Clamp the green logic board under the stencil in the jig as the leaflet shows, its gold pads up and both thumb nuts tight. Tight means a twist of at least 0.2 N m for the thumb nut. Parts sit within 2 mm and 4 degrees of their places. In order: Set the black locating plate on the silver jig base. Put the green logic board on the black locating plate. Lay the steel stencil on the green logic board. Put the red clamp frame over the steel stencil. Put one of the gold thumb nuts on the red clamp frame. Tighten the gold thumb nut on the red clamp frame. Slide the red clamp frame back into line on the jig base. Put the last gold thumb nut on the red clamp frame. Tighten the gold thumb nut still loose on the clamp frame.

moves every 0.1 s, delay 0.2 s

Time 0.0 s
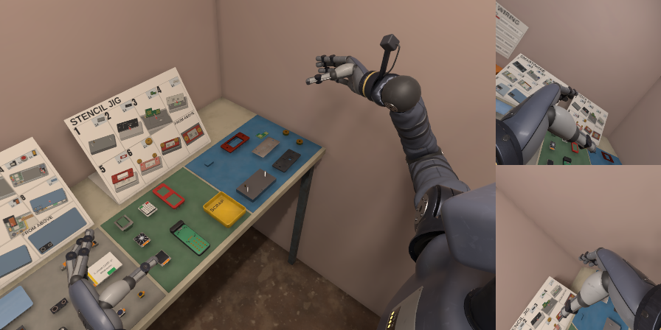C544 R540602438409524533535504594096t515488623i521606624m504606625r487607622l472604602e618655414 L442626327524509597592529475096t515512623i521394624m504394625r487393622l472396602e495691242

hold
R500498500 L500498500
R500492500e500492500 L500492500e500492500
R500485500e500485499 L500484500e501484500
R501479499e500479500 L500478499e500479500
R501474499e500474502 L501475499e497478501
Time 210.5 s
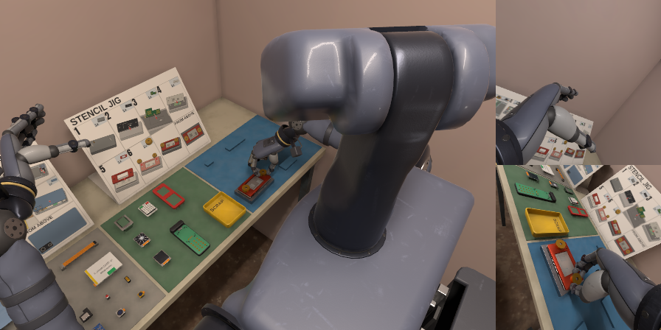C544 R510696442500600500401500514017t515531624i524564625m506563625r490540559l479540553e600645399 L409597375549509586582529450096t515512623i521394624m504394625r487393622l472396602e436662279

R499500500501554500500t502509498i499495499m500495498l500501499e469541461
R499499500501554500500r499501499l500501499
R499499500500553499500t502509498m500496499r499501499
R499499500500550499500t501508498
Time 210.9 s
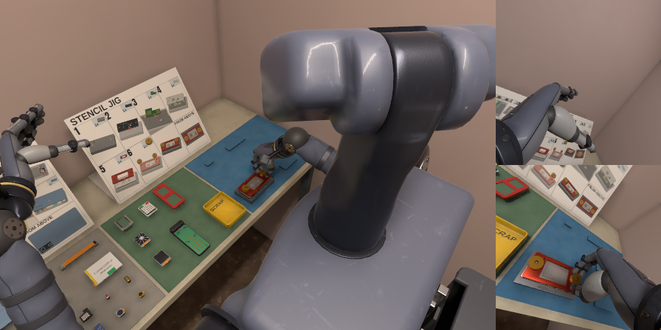C544 R510696442499600500442500582018t515531624i524564625m506563625r491541557l479541552e593663381 L409597375549509587582529450096t515512623i521394624m504394625r487393622l472396602e436662279

R499499500500540499500t501505499i499497499m500498499
Rt500501500i500499500m500500499
R500499500500500499500t500499500i500501500m500501500r500499500
R500500500501488499500t501498500i500503500m500502500
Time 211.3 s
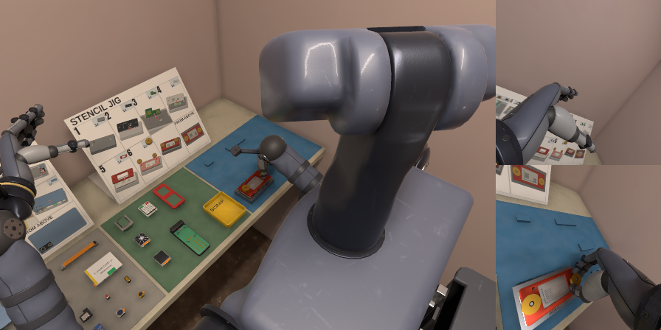C544 R510696442499600500503500600019t514530624i524564625m506564625r490542556l478542551e571674371 L408597375549509587582529450096t515512623i521394624m504394625r487393622l472396602e436662279

R500500500500478500500t501497500i500504500m500504500
R501500500500464500500t500495500i500506500m500506500r500500502l500499501
R501500500500454500500t500495500m500505500r500500504l501498503
R501500500500451500500l501498505
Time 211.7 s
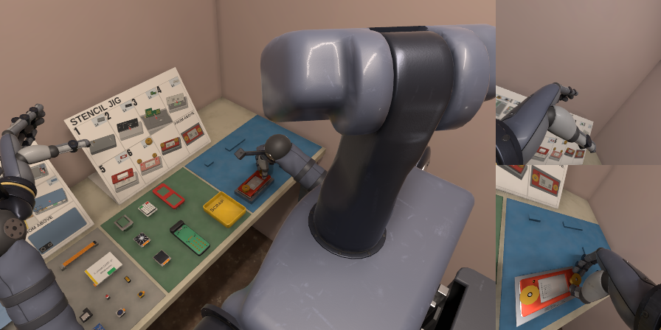C544 R510696442500600500478500598025t515527624i524568625m506567625r490541557l478542551e576673372 L408597375549509586582529450096t515512623i521394624m504394625r487393622l472396602e436662279

R501500500500450500500r500500506l500499503
R500500500499450501500l500499502
R500500500499450501500r500500504l500500502e518462538
R500499501500451501500
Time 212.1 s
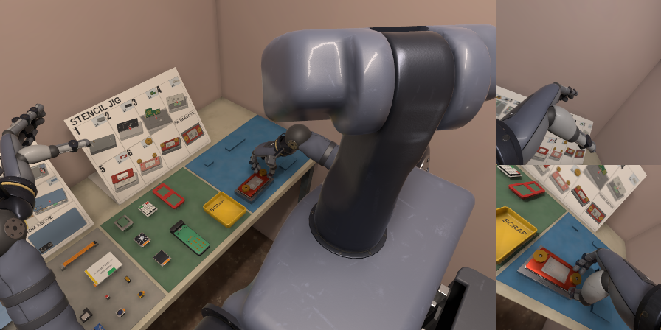C544 R510696442501600501423501564033t515523624i524571625m506571625r490541561l479540555e595660384 L409597375549509586582529450096t515512623i521394624m504394625r487393622l472396602e436662279

R500499501500451501500r500500502l500500502e489481531
R501499501499450500500
R500500501499450500500l500500502
R500500501499450501500
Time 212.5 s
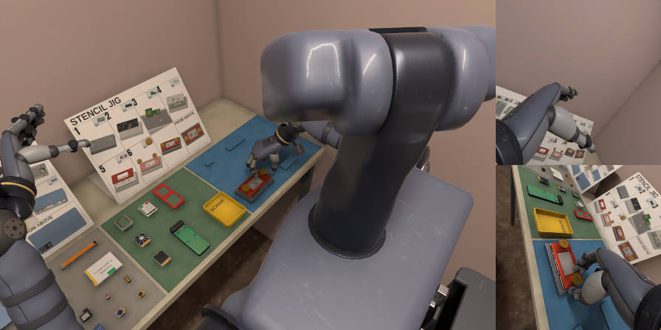C544 R510696442501600501401501484034t515523624i524571625m506571625r490540566l478539558e598646400 L409597375549509587582529450096t515512623i521394624m504394625r487393622l472396602e436662279

R499500500499450500500t500502500i499499500m500499500l501500501
R499499500500450500500t501507499i499497499m500497499r500500498l501500499
R499499500500457500500t500502500i500499500m500499500r500499500l501500500
R500500500500474499500t500499500
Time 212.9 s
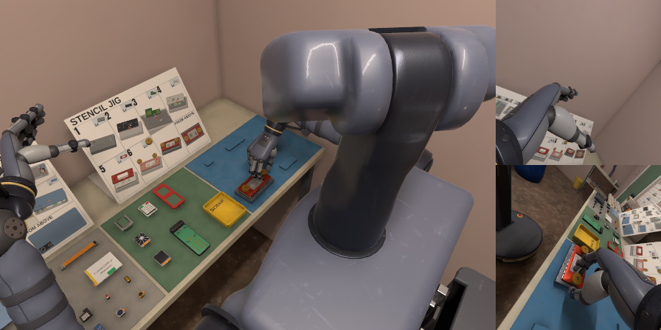C544 R510696442500600500440500420032t515524624i524571625m506571625r490540566l479539559e582644411 L409597375549509587582529450096t515512623i521394624m504394625r487393622l472396602e436662280

R500500499500489499500r500500501l500500501
hold
R501500500
Rt500502500i500497500m500498500
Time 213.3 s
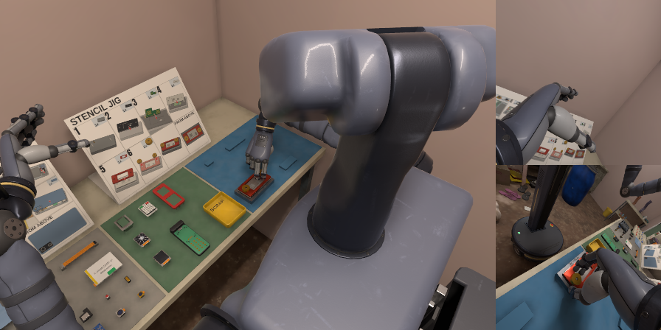C544 R510696442500600500470500405031t515525624i524570625m506570625r490540566l479539559e572643415 L408597375549509587582529450096t515512623i521394624m504394625r487393622l472396602e436662280

Rt500505500i500495500m500495500
Ri500495500
Rt500504500i500495500m500495500
Rt500504500i500495500m500495500
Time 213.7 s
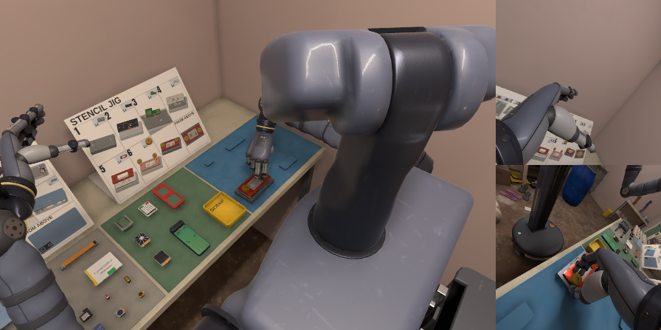C544 R510696442500600500470500405024t515527624i524567625m506567625r490540566l479539559e572643415 L408597375549509587582529450096t515512623i521394624m504394625r487393622l472396602e436662280

Rt500499500i500495500m500501500
Rt501506499i499497499m500497499r500500499
Rt502516495i498493497m500493497r500500497l500500498
Rt502520494i498492497m499491497l501500497
R500500500500507500500t501516495m499493497r500500497
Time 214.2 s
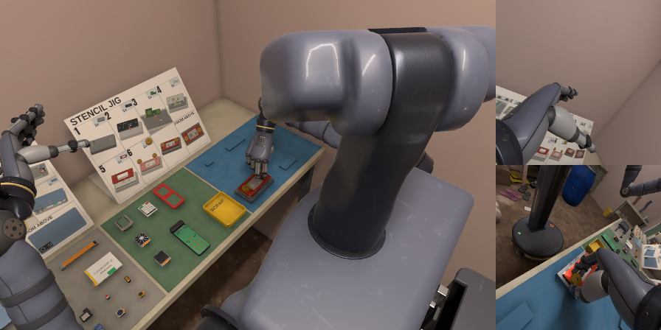C544 R510696442500600500470500405021t515528624i524563626m506565625r490540566l479539559e572643415 L408597375549509587582529450096t515512623i521394624m504394625r487393622l472396602e436662279

R500500500500516500500t501516495i499491497m500492497r500500497l501501497
R500500500500527500500r500500497
R499500500500536500500m500491497r500500497l500500498
R500500500500540500500r500500497l500500498
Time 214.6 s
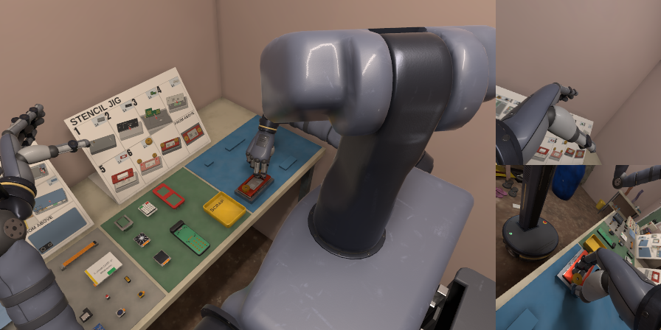C544 R511696442500600500454500411017t515531624i524562625m506564625r490540562l479540556e574643414 L409597375549509586582529450096t515512623i521394624m504394625r487393622l472396602e436662280

R500500500500540501500t503518494i498492498m499490496l500500498
R499500501500538501500t505520493i498491497m499488495r500501497l500501498
R499500502500535500500t506523492i498491497m499486494l500501498e525502482
R499499502501523500500t507523492
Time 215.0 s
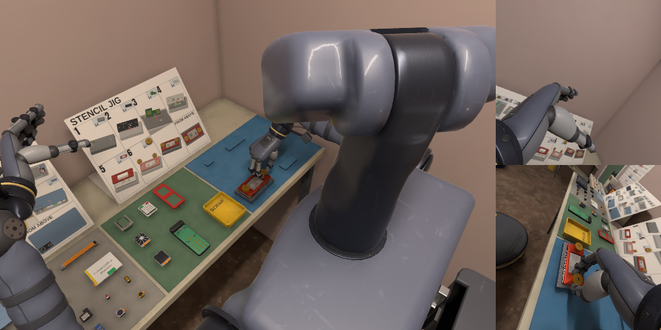C544 R511696442500600500412500453017t512531624i524560625m507565625r490540559l479540553e589644408 L409597375549509586582529450096t515512623i521394624m504394625r487393622l472396602e436662280

R499499502501509500500t509522492r499501499l500501499
hold
hold
R500500500500514500500i497490497r500502499
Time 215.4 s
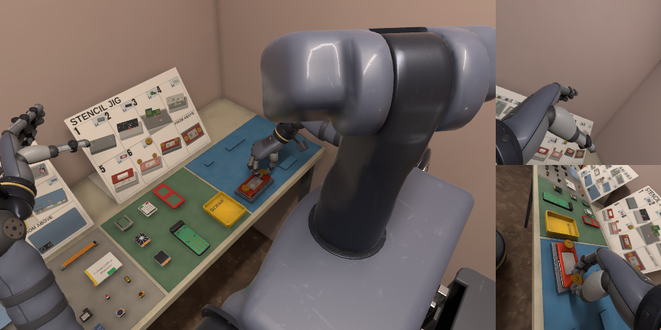C544 R510696442500600500402500479016t514531624i524561625m507564625r490541557l478542551e596645403 L409597375549509587582529450096t515512623i521394624m504394625r487393622l472396602e436662279

R500500500500525500500t506529488i497486495m499484493
R500499500500518500500t505531486i497485494
Rm499483492
Ri496485494
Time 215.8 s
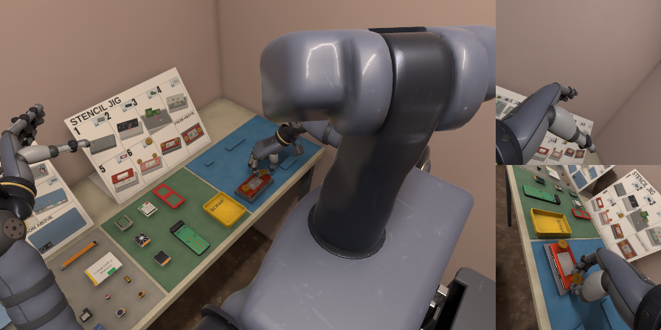C544 R510696442500600500400500501016t514532624i525561625m507564625r490543556l478542551e599645400 L409597375549509587582529450096t515512623i521394624m504394625r487393622l472396602e436662279

hold
R500499500501503500500
R500500500501517500500
R500500501500529500500e505512483
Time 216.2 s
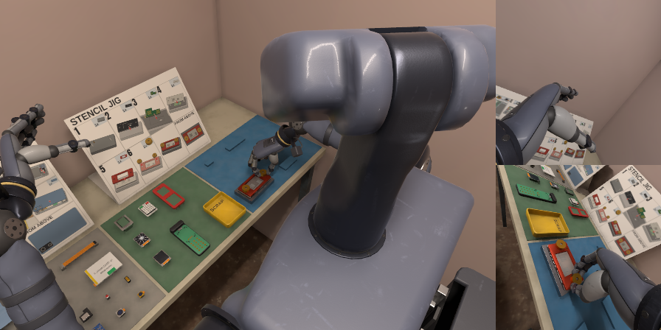C544 R510696442500600500400500504016t514532624i524561625m507564625r490543556l478542551e599645399 L409597375549509587582529450096t515512623i521394624m504394625r487393622l472396602e436662279

R500499501500521500500t508531486
R500499501500508500500
hold
hold
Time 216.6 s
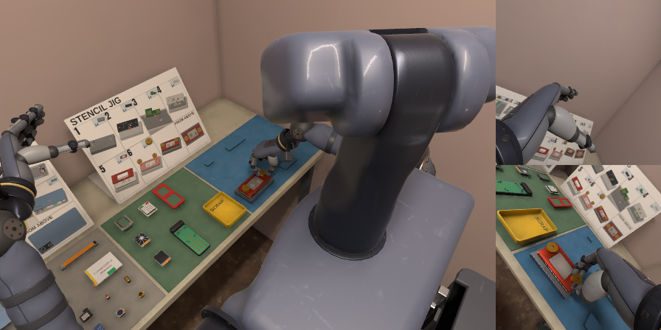C544 R510696442500600500405500531016t513532624i524561625m507564625r490543556l478542551e601649394 L409597375549509587582529450096t515512623i521394624m504394625r487393622l472396602e436662280

R500500501500516499500
R500500501500530499500t510531486
R500499501501523500500
hold
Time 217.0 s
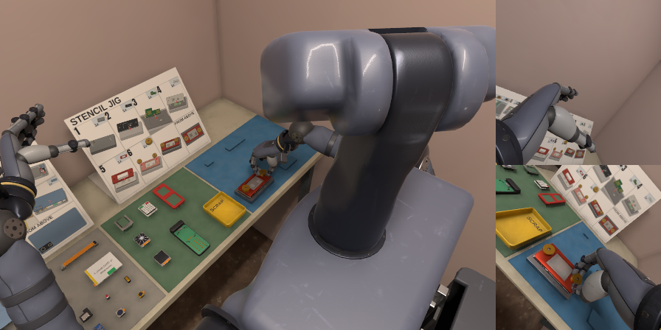C544 R510696442500600499412500547016t512532624i524561625m507564625r490543556l478542551e601650392 L409597375549509587582529450096t515512623i521394624m504394625r487393622l472396602e436662280

hold
hold
R500500502500510500500t512531486
R500500502500518500500
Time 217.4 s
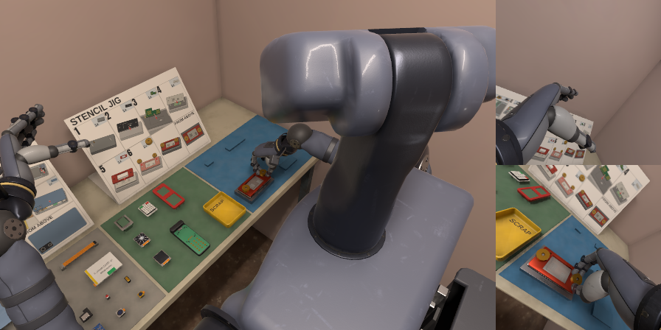C544 R510696442500600500419500559016t512532624i524561625m507564625r490543556l478542551e599655388 L408597375549509587582529450096t515512623i521394624m504394625r487393622l472396602e436662280

R501499502500513499500
R501500502500505499500
R501500502t513531486i497485494m498482491
hold
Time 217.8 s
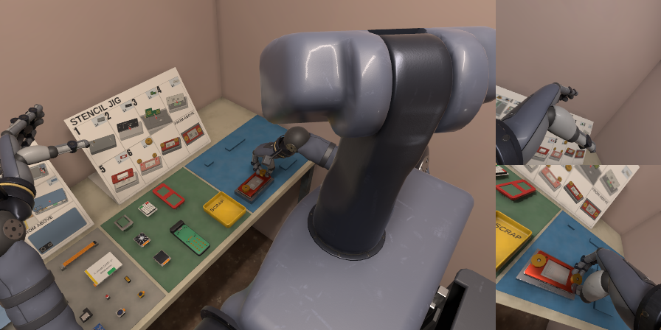C544 R510696442500600500430500571016t512532624i524561625m507564625r490543556l478542551e597659385 L408597375549509587582529450096t515512623i521394624m504394625r487393622l472396602e436662280

R501500502500502500500
R500500501500510500500t513531485m500484492
R500500501500517499500
R500499501500513499500
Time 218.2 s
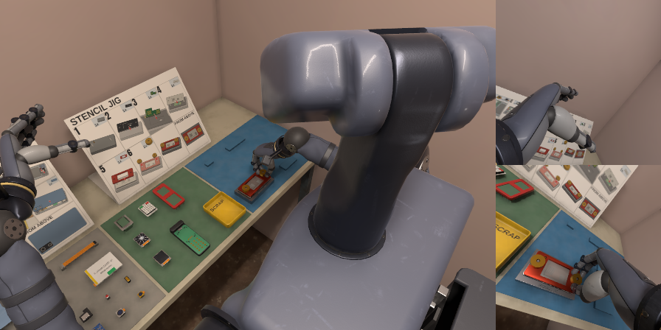C544 R510696442499600500432500574015t513532624i525561625m505562624r490543556l478542551e596659385 L408597375549509587582529450096t515512623i521394624m504394625r487393622l472396602e436662280

hold
hold
hold
R500500501500517500500
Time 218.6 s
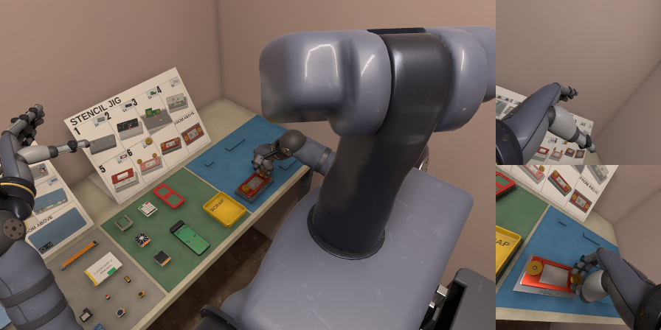C544 R510696442500600500444500583015t514532623i525561625m504562624r490543556l478542551e593663382 L408597375549509587582529450096t515512623i521394624m504394625r487393622l472396602e436662280

R500500501500531500500t511531486i496484494m501485493
R500499501500523499500
R500500502500509499500
R502500502t506530486i495485494m500480491
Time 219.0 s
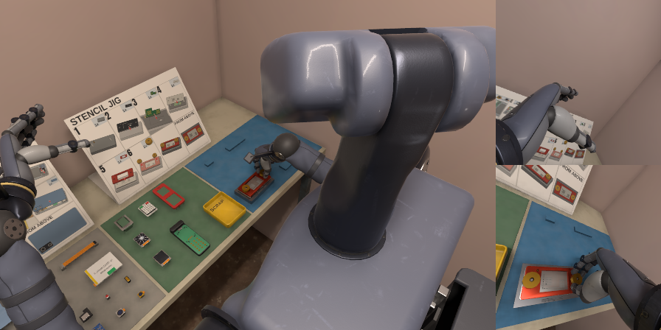C544 R510696441499600500467500594015t513532623i526560625m505564625r490543556l478542551e586667378 L408597375549509587582529450096t515512623i521394624m504394625r487393622l472396602e436662280

Rt492520491i497490496m500484494
R502500496t492514494i498488496
Ri499487495
Rt493513494i499485495m499490496
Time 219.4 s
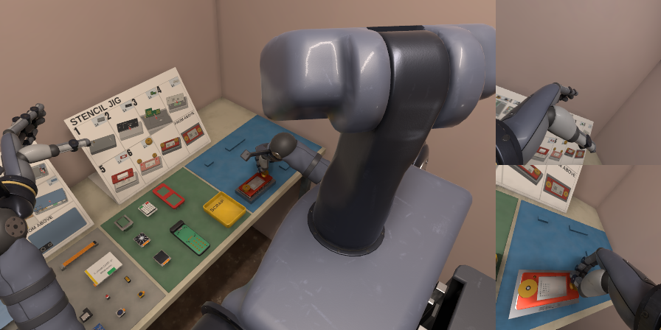C544 R510696443499600500471499596000t526550618i522556624m506554622r490543556l478542551e584669377 L409597376549509586582529450096t515512623i521394624m504394625r487393622l472396602e436662280

Rt493510495i499486495m499492496
Rt495509496i498487495m499492496
R499500495t495505498i498489496m500495497r500500501l500500501
R499498495t493495502i499497498m500502500r500500503l500500503
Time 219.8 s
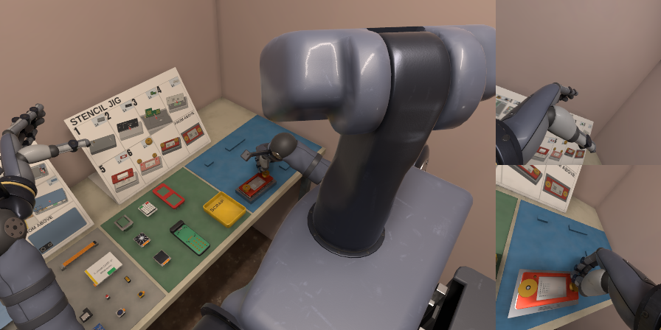C544 R510696443499600501472499596000t525550619i524557625m506553623r490543556l478542551e584669377 L408597375549509586582529450096t515512623i521394624m504394625r487393622l472396602e436662280

R499495495t491484505i501504500m501508502r500499506l501498504
R499492496t491485505i501502500m500505502r500498508l501497506
R501488497t490478505i501510501m500512502r500498506
R502482498t493471502i500517500m500518500l500499504
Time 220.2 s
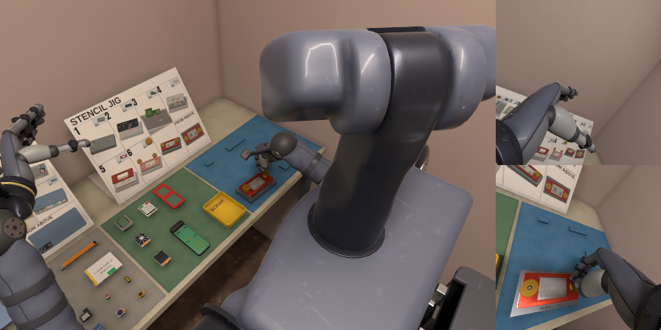C544 R510694442499600501472499596000t523545621i523559625m506558624r490542560l478541555e584669378 L408597375549509587582529450096t515512623i521394624m504394625r487393622l472396602e436662280

R504472500501496497500t498473500i500523500m500523500r500500502
R507464500503492492500t500478500i500522500m500521500r500500501
R513462500504490490500t501488500
R519463500504490489500
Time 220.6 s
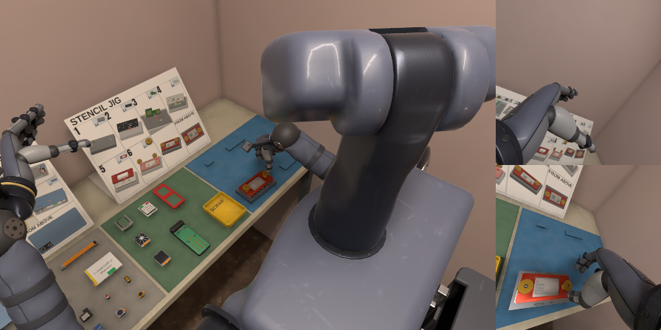C544 R512684442503600502468499595052t514512624i524579625m506580625r490541566l478539559e584667381 L409597375549509587582529450096t515512623i521394624m504394625r487393622l472396602e436662279

R523466500504490489500
R525467501504490489500
R522473501503491490500
R515480500502493493500
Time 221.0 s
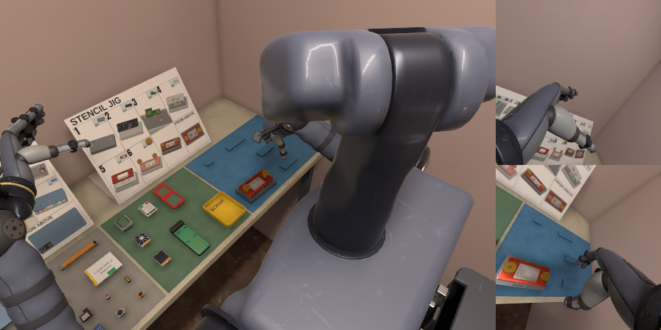C544 R521668443518598511453499588070t515504624i524589625m506589626r490541566l478539560e589659391 L409597375549509586582529450096t515512623i521394624m504394625r487393622l472396602e436662280

R509488500502496496500
R505494500
R502497500500500499500
hold
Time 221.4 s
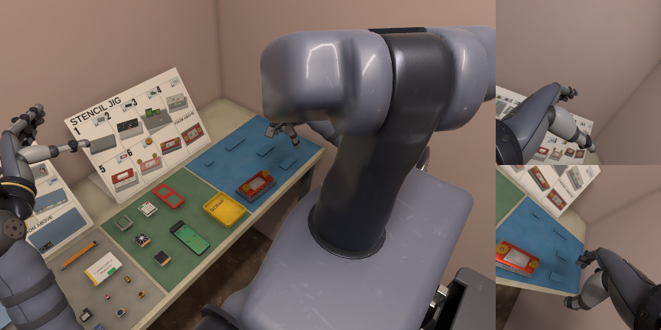C544 R527660443526595516445500584070t515504624i524589625m506589626r490541566l478539560e595653395 L408597375549509587582529450096t515512623i521394624m504394625r487393622l472396602e436662280

hold
hold
hold
hold
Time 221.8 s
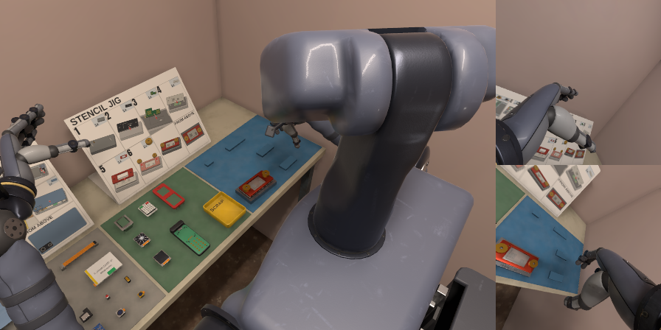C544 R528659443527595516446501584070t515504624i524589625m506589626r490541566l478539560e595653395 L408597375549509587582529450096t515512623i521394624m504394625r487393622l472396602e436662280

hold
hold
hold
hold
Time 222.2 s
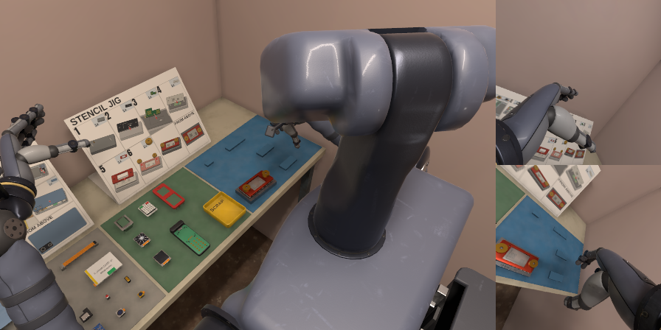C544 R528659443527595516446501584070t515504624i524589625m506589626r490541566l478539560e595653395 L409597375549509587582529450096t515512623i521394624m504394625r487393622l472396602e436662280

hold
hold
hold
hold
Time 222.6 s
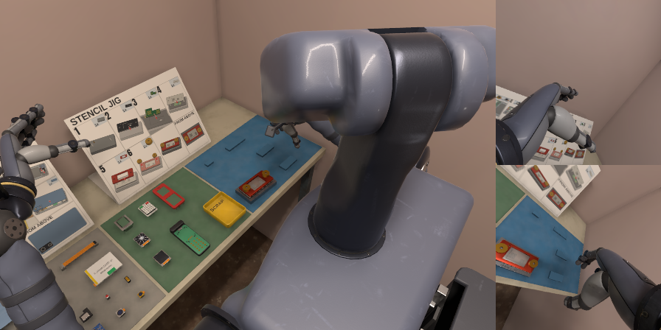C544 R528659443527595516446501584070t515504624i524589625m506589626r490541566l478539560e595653395 L408597375549509587582529450096t515512623i521394624m504394625r487393622l472396602e436662280

done
